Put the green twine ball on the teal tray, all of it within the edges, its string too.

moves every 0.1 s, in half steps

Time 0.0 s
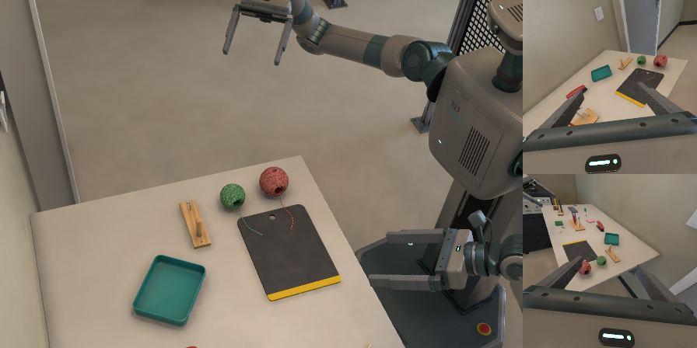C549 R506772589475545414404501529128e561812675 L573779437416546530541517590128e677814393

R502498500 L502498500
R502502482506500499500
R500508455515500499500
R500516432520498501500
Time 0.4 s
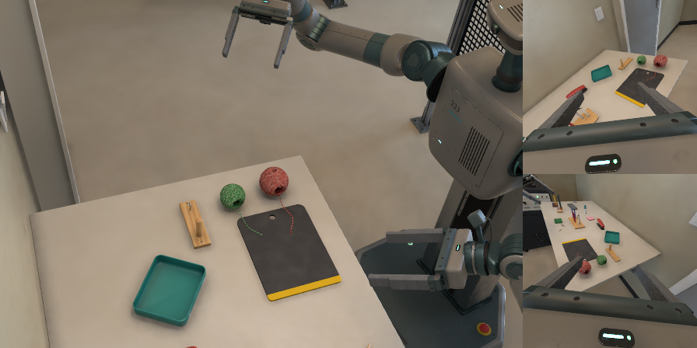C549 R506773585475549416404500528128e560809675 L573779437416546530541517590128e677814393

R498524421524498502500
R498530421524498502500e471424499
R499534424525500500495e453448473
R500542422525500500500e428490432
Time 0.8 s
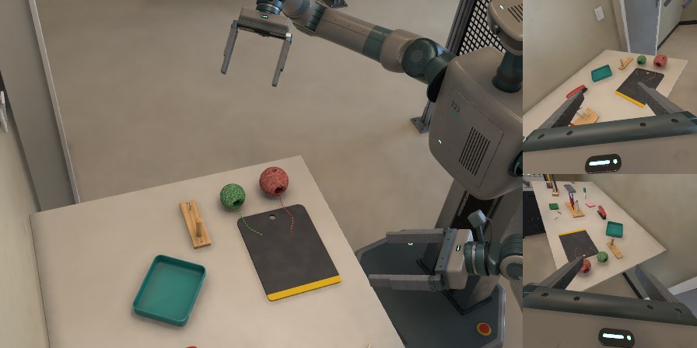C549 R506778572476561424404496527123e555796676 L573779437416546530541517590128e677814393

R499546416529500501490e412512403
R498556405533498501500
R498564397536498502492
R500576395539498501500
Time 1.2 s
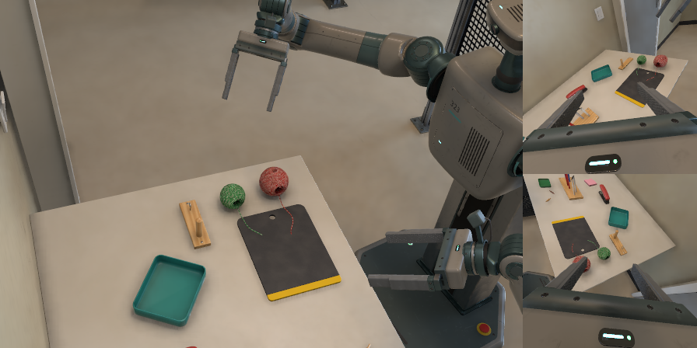C549 R505788556477574436404491525106e541798659 L573779437416546530541517590128e677814393

R500582395539498501491
R499588401541498501500e435496376
R496594404541498501492e445484386
R493600414541498501500e455476403
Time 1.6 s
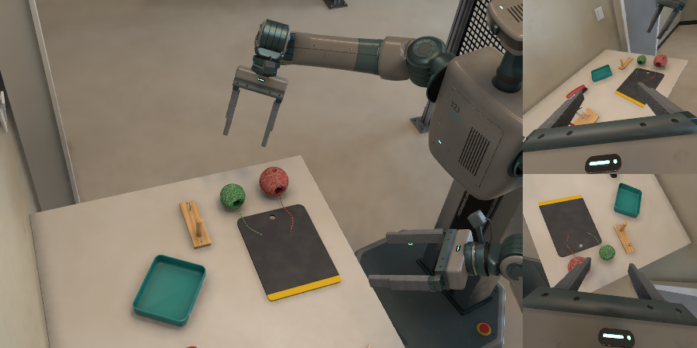C549 R504803540477586455403486521089e530798639 L573779436416546530541516590128e677814393

R491604424539498501500e463476411
R489598442533498500500e473488422
R489584458527500500500
R491558477516500500500
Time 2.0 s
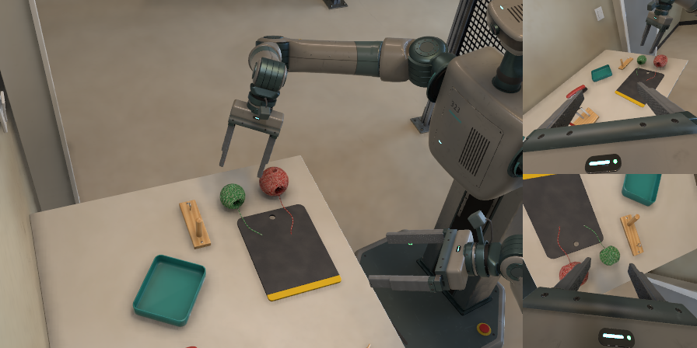C549 R502819530478593472403482517089e525795625 L573779436416546530541516590128e677814393

R496530489508500502497
R499512498504500501497
R502502500
R501500502500500500500
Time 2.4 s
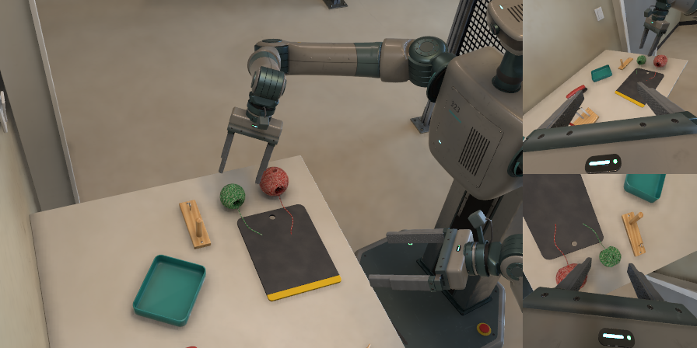C549 R502822529478594474403482517086e524796622 L573779436416546530541517590128e677814393

R501498502
hold
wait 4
R501496502
hold
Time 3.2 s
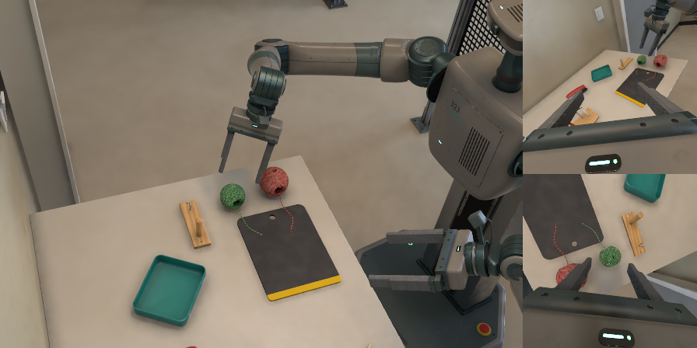C549 R502822529478594474403482517086e524796623 L573779436416546530541516590128e677814393

hold
hold
R496522493
R489546485
R486566480
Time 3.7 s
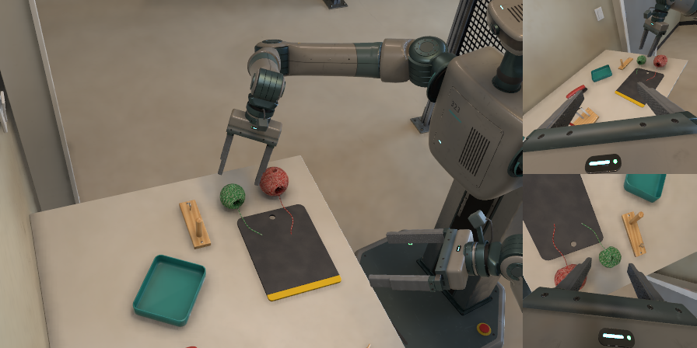C549 R501824528478594474403482517086e524797622 L573779436416546530541516590128e677814393

R484568482
R485560484
R489550487
R492538490
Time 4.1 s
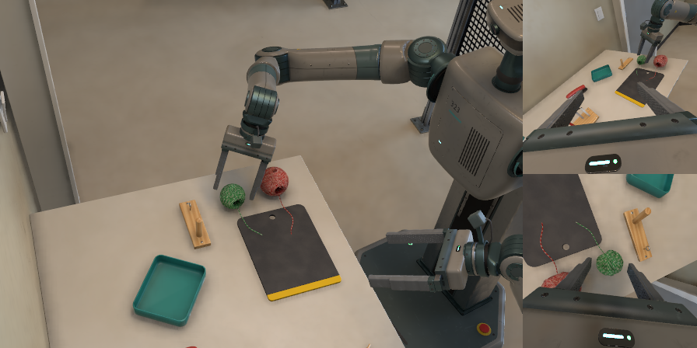C549 R498835525478594474403482517086e525803621 L573779436416546530541516590128e677814393

R496526493
R497514497
hold
hold
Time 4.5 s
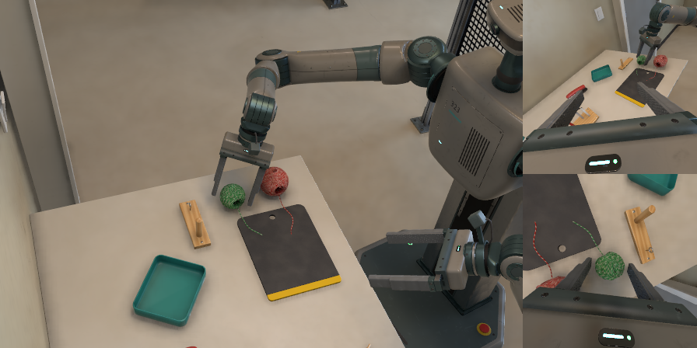C549 R498838524478594474403482517086e526804620 L573779436416546530541516590128e677814393

R502500500500500502466
hold
hold
hold
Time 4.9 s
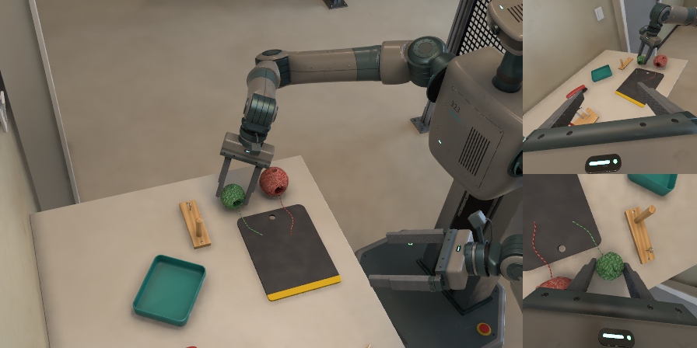C549 R498839524477594474403481517062e526805621 L573779436416546530541516590128e677814393

hold
hold
hold
hold
R501500502498500500495
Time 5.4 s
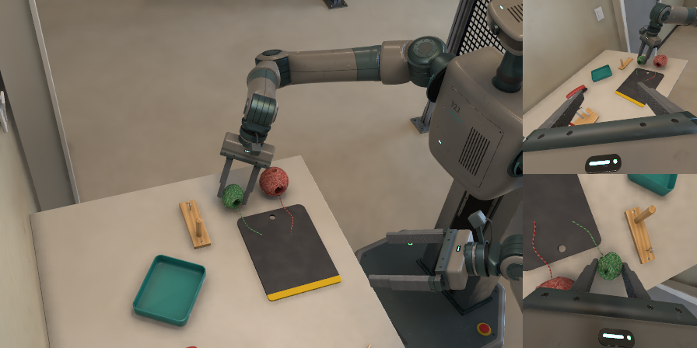C549 R498839524477594474403481517056e526805621 L573779436416546530541516590128e677814393

R502496500
R499476498499500498500
R496452493
R487420478
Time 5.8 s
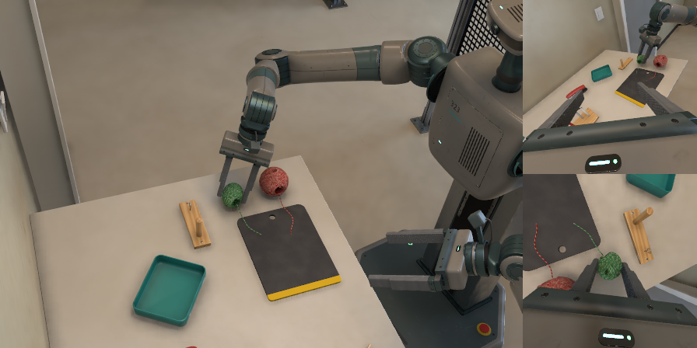C549 R497836524478594473403482517055e525803620 L573779436416546530541516590128e677814393

R478402462500502502500
R465394440499504504500
R455398422499504506500
R446408407498504508500
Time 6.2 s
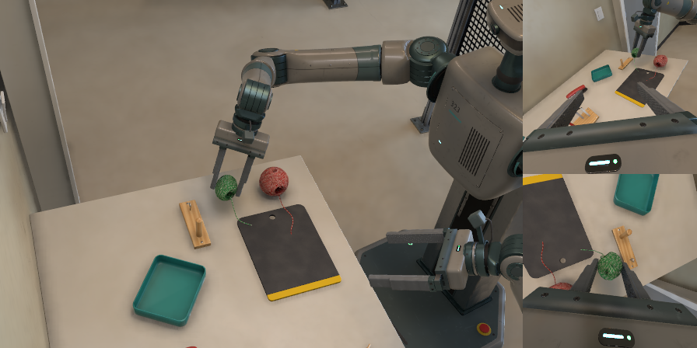C549 R492820515477593473404481519055e522794608 L573779436416546530541516590128e677814393

R441418400498506508500
R437430393498506508500
R434440388498506508500
R431452383498506510500
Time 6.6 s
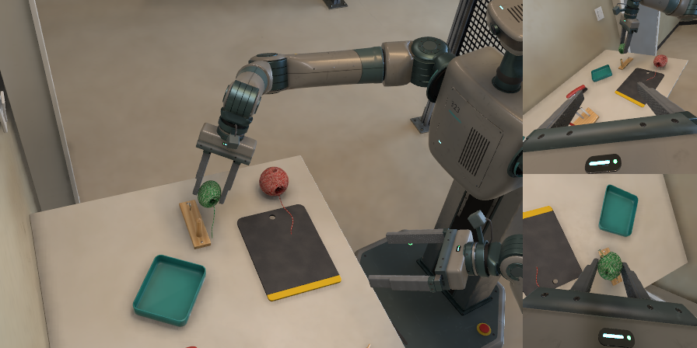C549 R482808498473593474405479521055e520784589 L573779436416546530541516590128e677814393

R431460381498506510500
R430470379498506510500
R429480381498506510500
R432490387498506510500
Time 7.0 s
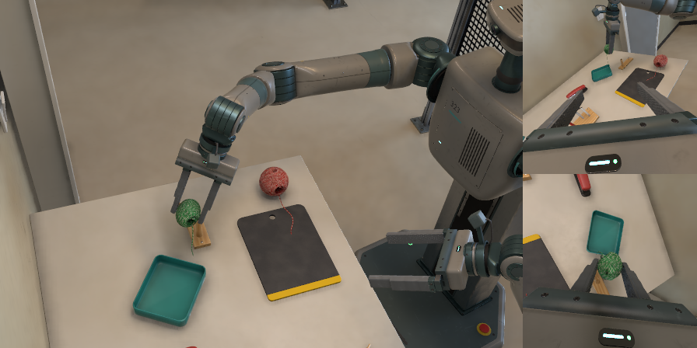C549 R471803478470592474406476524055e524774567 L573779436416546530541516590128e677814393

R439500399498504510500
R451506421
R464508444496502507500
R478506470
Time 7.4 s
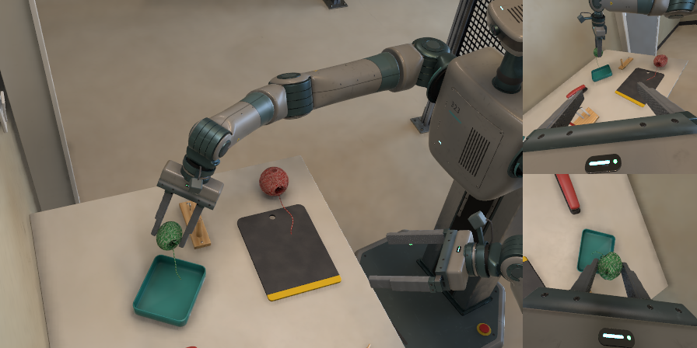C549 R462804463467591474407473526055e533767547 L573779436416546530541516590128e677814393

hold
hold
hold
R501500502500500500500
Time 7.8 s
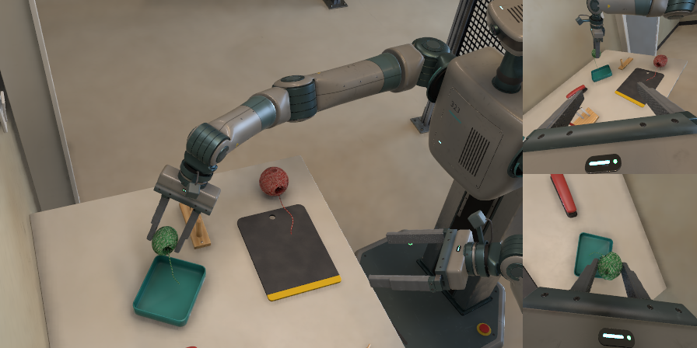C549 R461805461465590473408472527055e534766545 L573779436416546530541516590128e677814393

hold
hold
hold
hold
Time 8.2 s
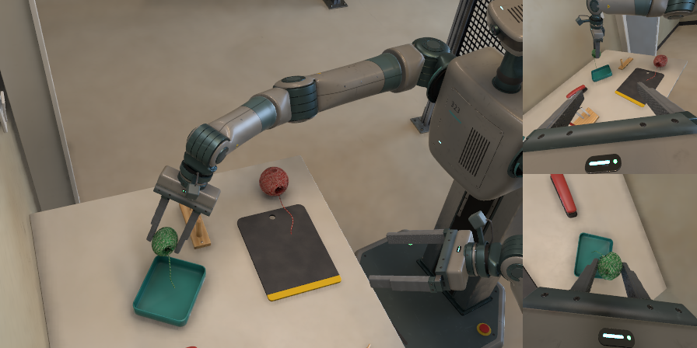C549 R460805461465590474408472527055e535766544 L573779436416546530541516590128e677814393

hold
R503496505
R504496507
hold
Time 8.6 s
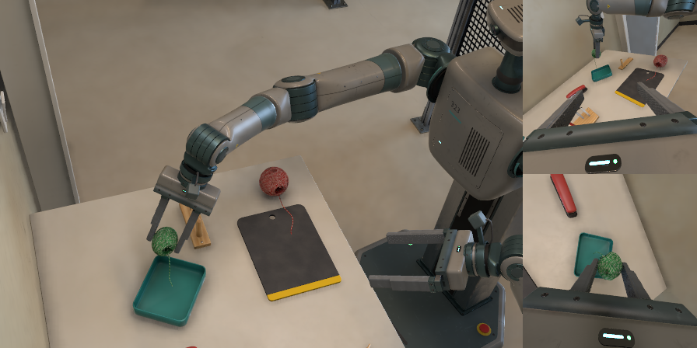C549 R461805461465590474408472527055e535766544 L573779436416546530541516590128e677814393

hold
hold
hold
hold
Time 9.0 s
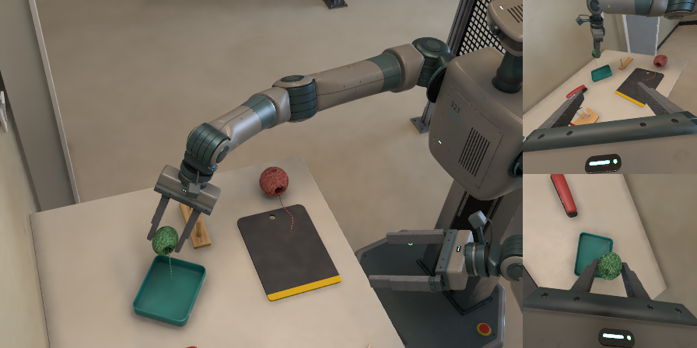C549 R461805461465590474408472527055e534766545 L573779436416546530541516590128e677814393

R503498505
hold
hold
hold
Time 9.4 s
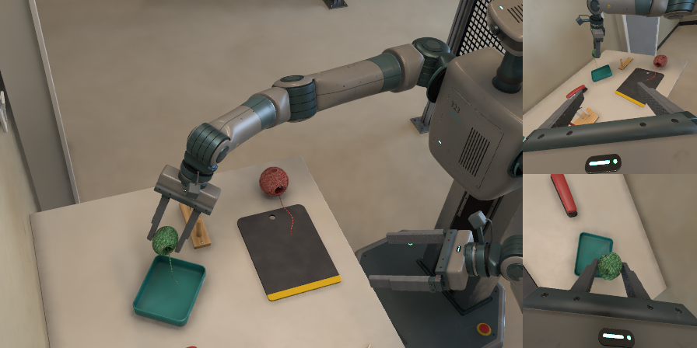C549 R461805461465590474408472527055e534766545 L573779436416546530541516590128e677814393

hold
hold
hold
hold
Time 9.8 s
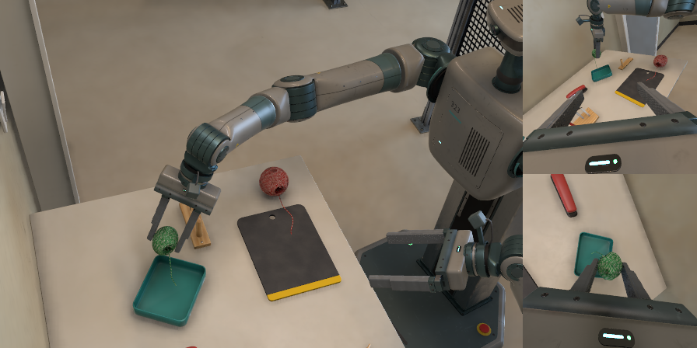C549 R461805461465590474408472527055e534766545 L573779436416546530541516590128e677814393

hold
hold
hold
R503524505
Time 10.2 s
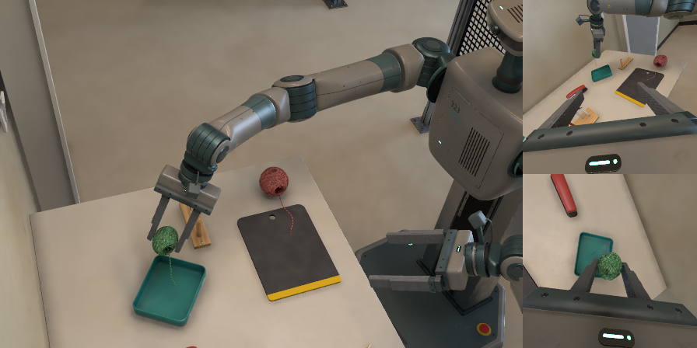C549 R461805461465590474408472527055e534766545 L573779436416546530541516590128e677814393

R503550505
R503578507
R503592505
R505594505500500500500
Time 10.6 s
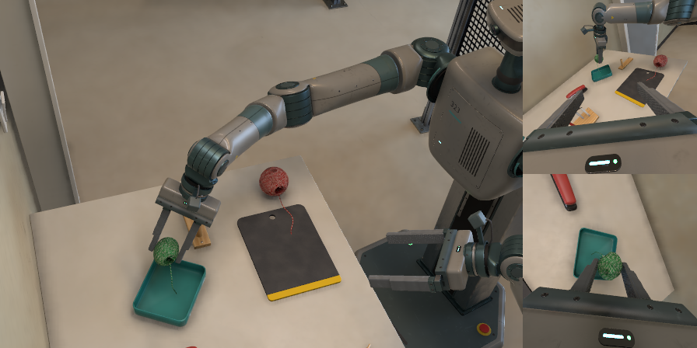C549 R461817461465590474408472527055e532774547 L573779436416546530541516590128e677814393

R505592503
R505580503
R505570503
R503556503
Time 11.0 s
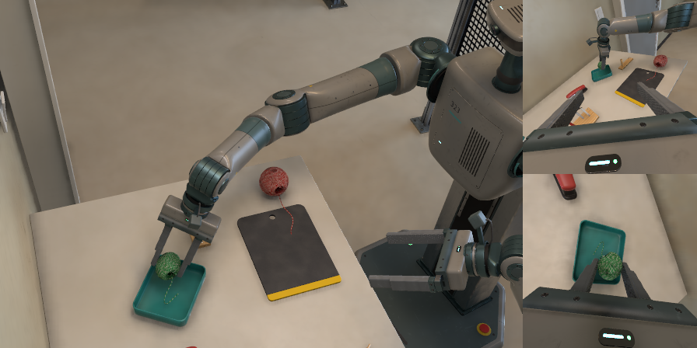C549 R461831461465590474408472527055e531782550 L573779436416546530541516590128e677814393

R503546505e506536491
R501532502e508526492
R503526503
L501498502
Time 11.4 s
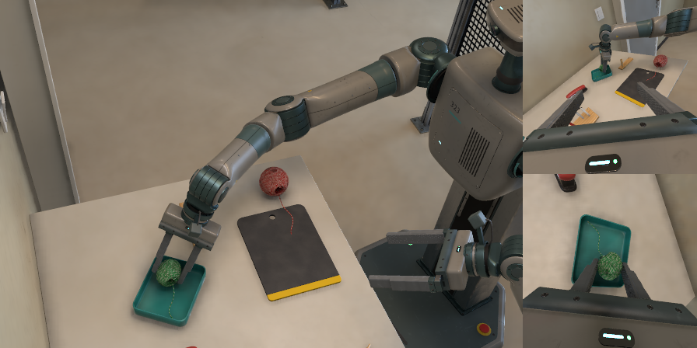C549 R461837461465590474408472527055e532787550 L573779436416546530541516590128e677814393

hold
hold
hold
R501498504500500500524
hold
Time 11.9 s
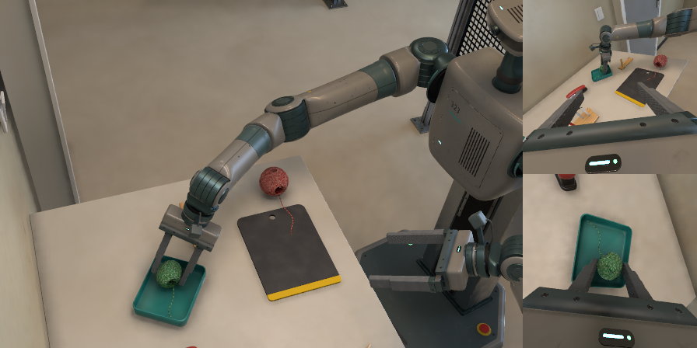C549 R461837461465590474408472527075e532788550 L573779436416546530541516590128e677814393

hold
hold
R507488506
R514470511
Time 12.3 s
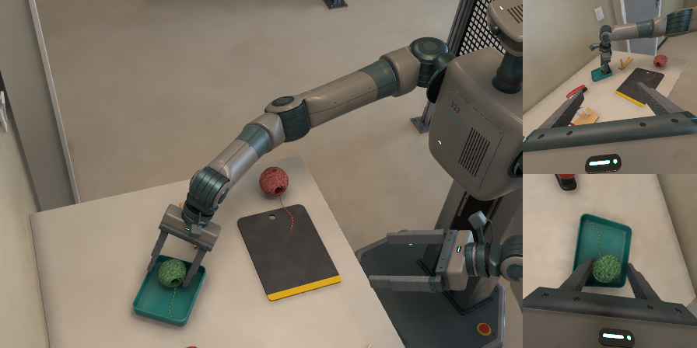C549 R461837461465590474408472527079e532788550 L573779436416546530541516590128e677814393

R523446518
R531424526
R540408532500500500507
R545400537
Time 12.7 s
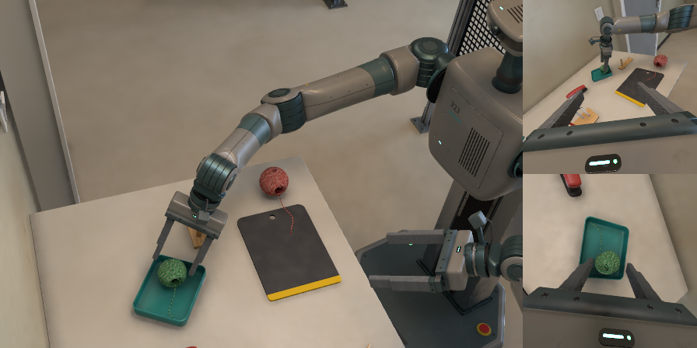C549 R465827464464590474408471527086e529785556 L573779436416546530541516590128e677814393

R551402539500500500513
R552408541
R549422538500500498504
R542440532
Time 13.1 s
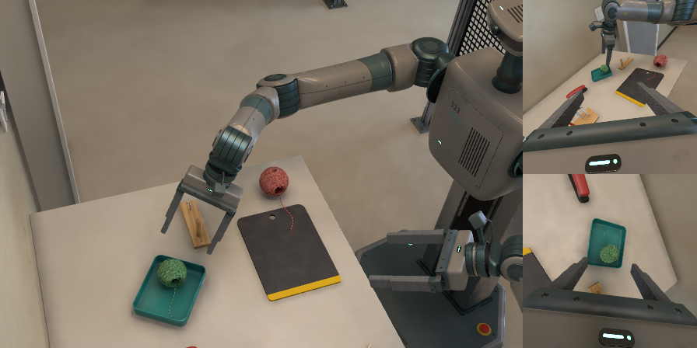C549 R473812470464589474408471527103e525780564 L573779436416546530541516590128e677814393

R531460524
R519478515
hold
hold
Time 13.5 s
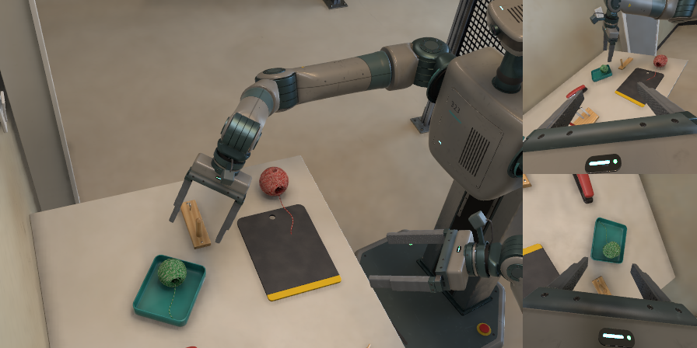C549 R477807473465590474408472527103e524778566 L573779436416546530541516590128e677814393

hold
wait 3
R502498500
hold
hold
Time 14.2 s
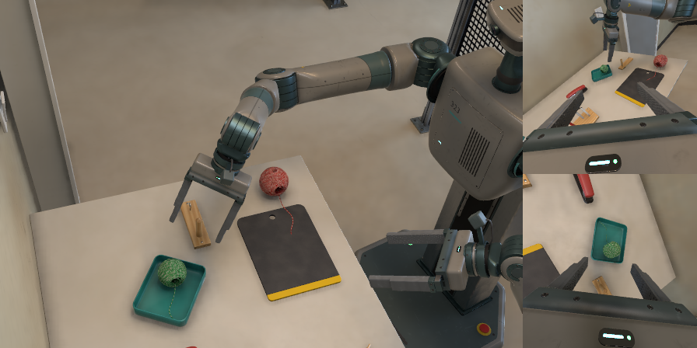C549 R477807473465590474408472527103e524778566 L573779436416546530541516590128e677814393

hold
hold
hold
hold
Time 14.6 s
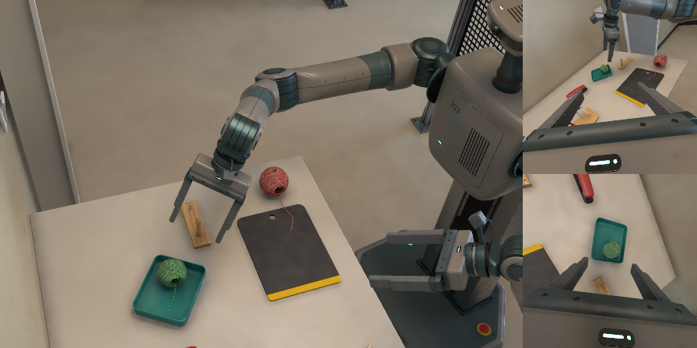C549 R477807473465590474408472527103e524778566 L573779436416546530541516590128e677814393

hold
hold
hold
hold
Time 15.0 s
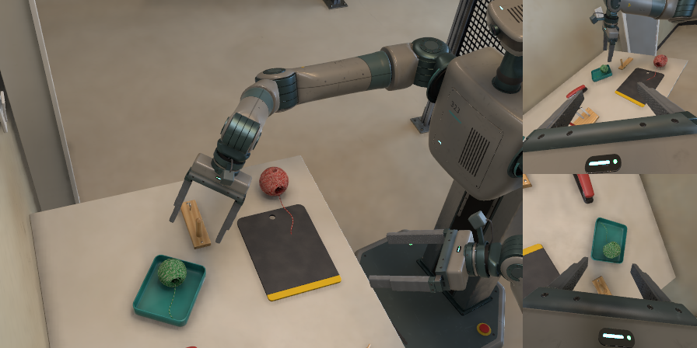C549 R477807473465590474408472527103e524778566 L573779436416546530541516590128e677814393

done
